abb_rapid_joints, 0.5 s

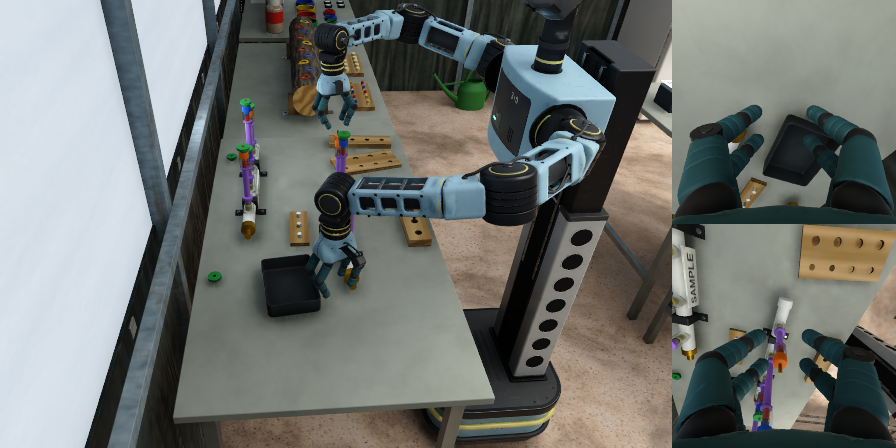R joints 104 43 -96 87 -76 94 28, 514 -199 233, -6 5 -100, -96 -28 4, 37, tips 19 -26 131, 19 26 131, -19 26 131, -19 -26 131. L joints 100 48 -113 76 -80 76 56, 555 314 117, 0 0 -100, 87 49 0, 46, tips 19 31 131, 19 -31 131, -19 -32 131, -19 31 131. Torso joints 692. Base. Camera 637 1142 904, -8 -79 -61, -100 8 2
T_ROB_R: MoveAbsJ [103.8,42.7,-96.2,86.8,-75.8,93.9,27.7], vmax, fine, tool0;
T_ROB_R: g_MoveTo 36.6;
T_ROB_R: Set_thumb [18.8,-26.4,131.0];
T_ROB_R: Set_index [18.6,26.4,130.9];
T_ROB_R: Set_middle [-18.6,25.7,131.1];
T_ROB_R: Set_ring [-18.6,-25.7,131.1];
T_ROB_L: MoveAbsJ [100.0,47.5,-113.0,76.5,-79.6,76.3,56.1], vmax, fine, tool0;
T_ROB_L: g_MoveTo 45.6;
T_ROB_L: Set_thumb [18.6,31.1,131.2];
T_ROB_L: Set_index [18.6,-30.8,131.5];
T_ROB_L: Set_middle [-18.6,-31.6,131.4];
T_ROB_L: Set_ring [-18.6,30.6,130.9];
Set_torso [692.0];
Set_base [0.0,0.0,0.0];

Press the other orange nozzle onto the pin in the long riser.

T_ROB_R: MoveAbsJ [100.1,62.0,-101.0,88.4,-77.4,85.2,29.4], vmax, fine, tool0;
T_ROB_R: g_MoveTo 36.7;
T_ROB_R: Set_thumb [18.8,-26.8,130.6];
T_ROB_R: Set_index [18.6,27.1,130.9];
T_ROB_R: Set_middle [-18.6,26.1,131.2];
T_ROB_R: Set_ring [-18.6,-26.3,131.3];
T_ROB_L: MoveAbsJ [101.0,47.2,-114.6,76.5,-78.7,75.7,56.0], vmax, fine, tool0;
T_ROB_L: g_MoveTo 46.1;
T_ROB_L: Set_thumb [18.5,31.7,131.3];
T_ROB_L: Set_index [18.6,-31.0,131.5];
T_ROB_L: Set_middle [-18.6,-31.5,131.5];
T_ROB_L: Set_ring [-18.6,30.8,130.9];
